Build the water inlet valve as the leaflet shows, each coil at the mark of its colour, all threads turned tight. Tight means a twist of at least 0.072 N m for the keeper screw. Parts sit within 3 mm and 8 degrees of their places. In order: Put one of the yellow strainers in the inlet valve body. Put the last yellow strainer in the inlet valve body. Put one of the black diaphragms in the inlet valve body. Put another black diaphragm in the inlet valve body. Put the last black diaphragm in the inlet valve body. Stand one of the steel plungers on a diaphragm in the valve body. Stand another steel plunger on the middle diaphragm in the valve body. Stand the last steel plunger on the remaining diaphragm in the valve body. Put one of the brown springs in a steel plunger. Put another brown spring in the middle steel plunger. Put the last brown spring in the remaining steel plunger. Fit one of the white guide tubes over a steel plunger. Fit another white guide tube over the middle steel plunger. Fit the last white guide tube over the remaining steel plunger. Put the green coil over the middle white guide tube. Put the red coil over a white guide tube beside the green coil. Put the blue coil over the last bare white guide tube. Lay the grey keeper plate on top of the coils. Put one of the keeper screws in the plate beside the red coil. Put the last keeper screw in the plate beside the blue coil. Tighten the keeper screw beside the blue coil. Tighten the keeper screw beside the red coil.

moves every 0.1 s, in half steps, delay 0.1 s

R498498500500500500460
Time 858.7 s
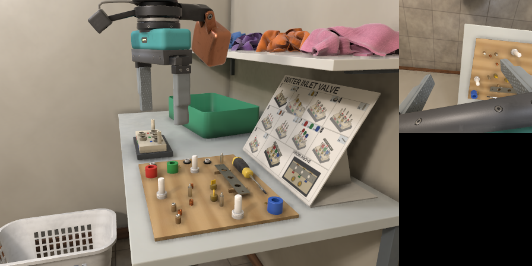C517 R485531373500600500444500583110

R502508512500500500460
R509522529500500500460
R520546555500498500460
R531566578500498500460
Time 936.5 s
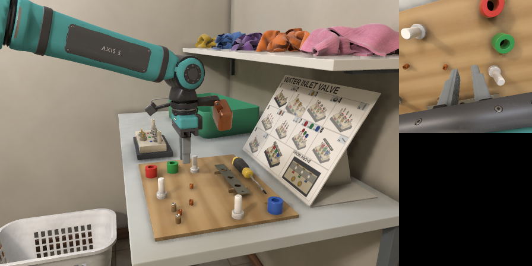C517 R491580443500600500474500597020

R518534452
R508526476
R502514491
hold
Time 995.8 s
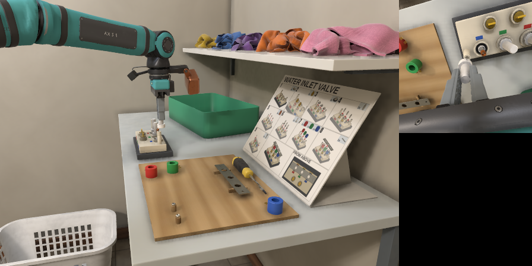C517 R468563501500600499474501597015

R480512536
R492512514
R496504503
hold
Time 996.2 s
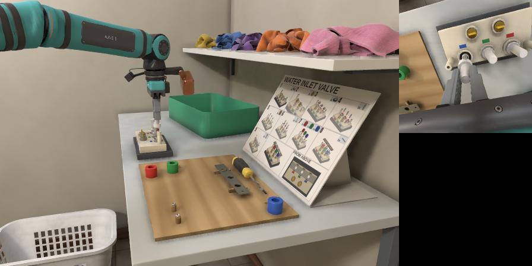C517 R464565508500600500474500597015

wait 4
R501496496
hold
R501496494
hold
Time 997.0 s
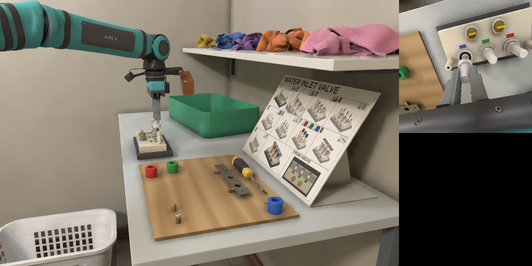C517 R464565508500600500474500597015

hold
hold
R500498498
R500502498
R500506498
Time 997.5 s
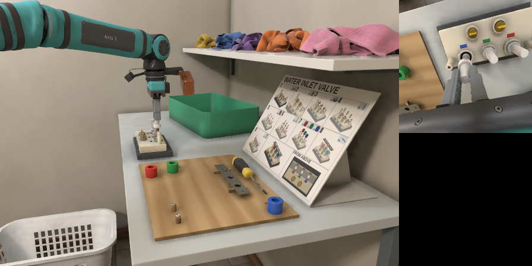C517 R464565508500600500474500597015

R500510498
R500510498
R500510498
R500510498
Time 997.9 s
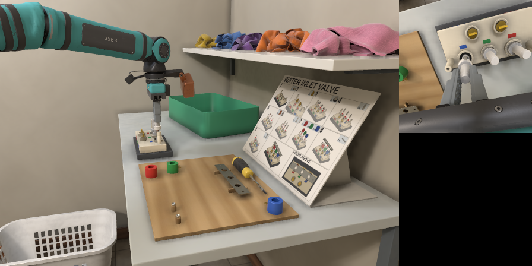C517 R464567508500600500474500597015

R500508498
hold
R500500498
R500500498
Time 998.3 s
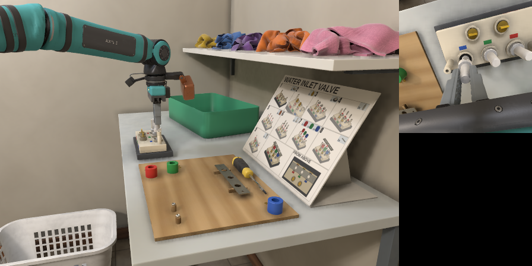C517 R464569508500600500474500597015

R500502498
R499506496
R499506496
R499508496
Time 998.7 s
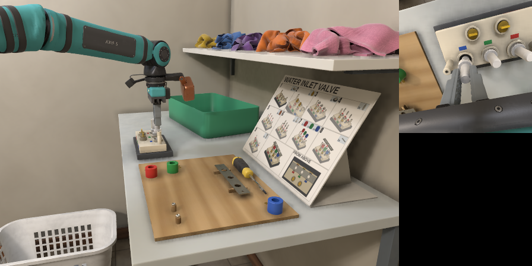C517 R464570508500600500474500597015

R498506498
R498508498
R500506498
R499506496
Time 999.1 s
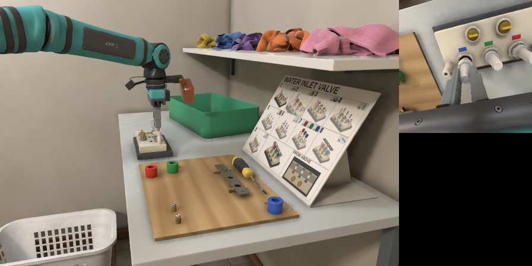C517 R464572508500600500474500597015

R499504496
R500504498
R500504498
R500506498
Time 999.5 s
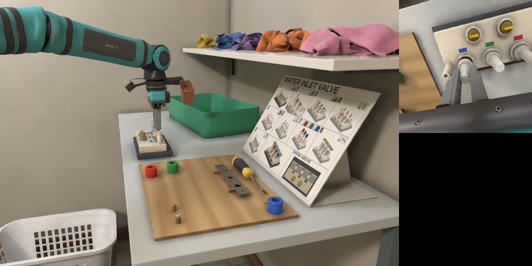C517 R464573508500600500474500597015

R498506498
R500504498
R500502498
R499502496
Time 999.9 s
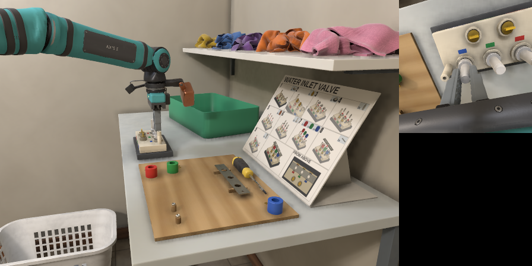C517 R464575508500600500474500597015

R499502496
R500502498
R500504498
R500506498
R500498498
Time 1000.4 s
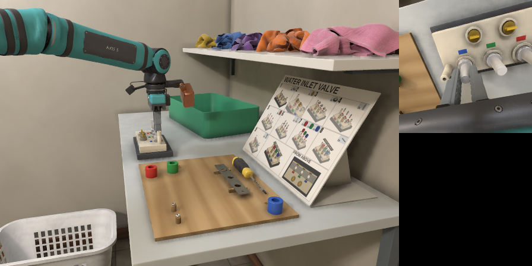C517 R464575508500600500474500597015

hold
hold
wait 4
R500494498
R500492498
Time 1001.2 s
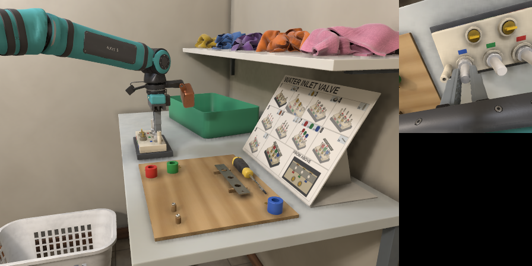C517 R464575508500600500474500597015

hold
R499496496
R499500496
hold
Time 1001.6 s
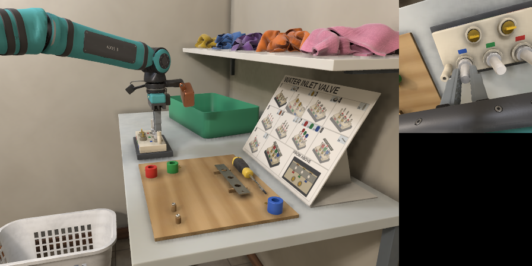C517 R464575508500600500474500597015

R500502498
R500504498
hold
R500498498
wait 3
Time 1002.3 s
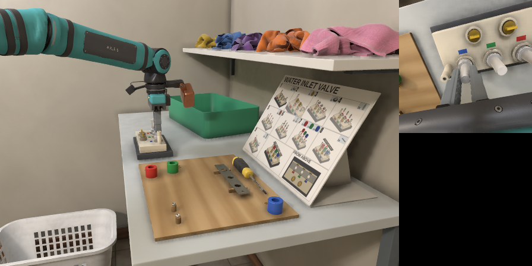C517 R464575508500600500474500597015

hold
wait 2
R500494498
R498492498
hold
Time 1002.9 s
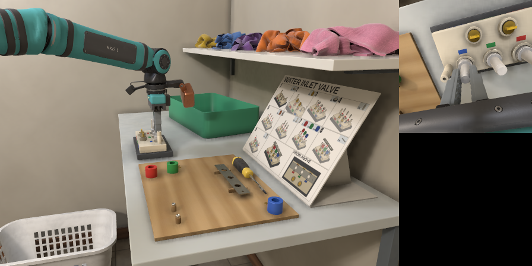C517 R464575508500600500474500597015

R500496498
R500500498
R500502498
R499502496
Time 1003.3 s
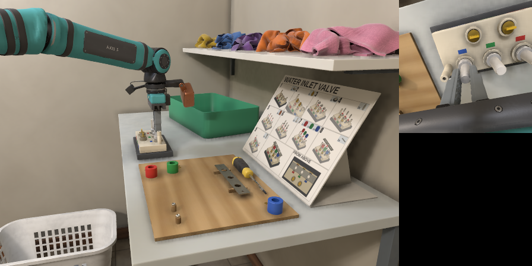C517 R464575508500600500474500597015

R499504496
hold
R500498498
hold
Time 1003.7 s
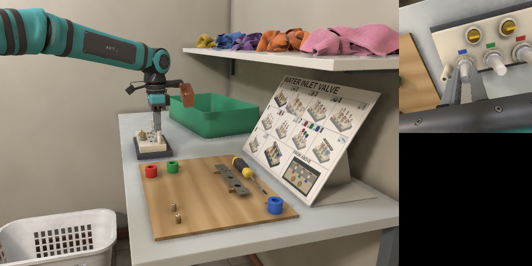C517 R464575508500600500474500597015

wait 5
R499496496
hold
hold
R500496498
hold
R500498498
R500500498
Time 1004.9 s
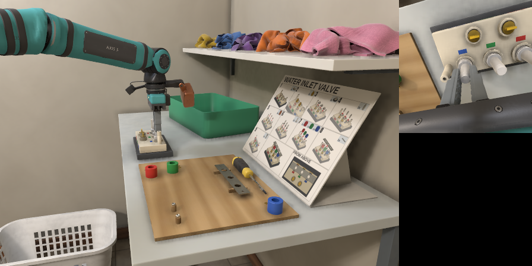C517 R464575508500600500474500597015

hold
R500502498
hold
R500504498
R500506498
hold
R500498498
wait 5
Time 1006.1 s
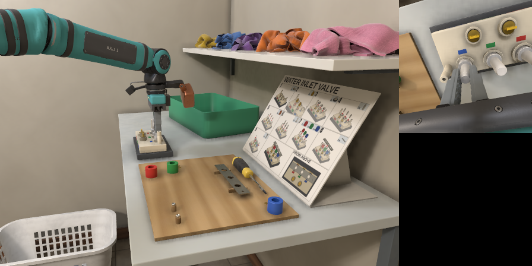C517 R464575508500600500474500597015

hold
R500494498
R502492498
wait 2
R500498498
